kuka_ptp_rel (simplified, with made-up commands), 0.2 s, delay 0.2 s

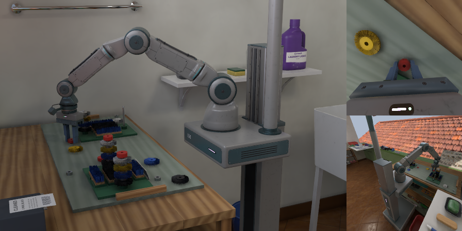R joints 23 54 -4 75 4 52 -65, 622 -276 908, 0 -1 -100, 60 -80 1, 32. Torso joints 574. Base. Camera 896 1451 1465, -38 -89 -26, -92 40 -2

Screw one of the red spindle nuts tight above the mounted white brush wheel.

PTP_REL {A1 2.22, A2 -3.48, A3 2.92, A4 0.13, A5 -2.79, A6 3.15, A7 -10.71}
GRIP(22.4)
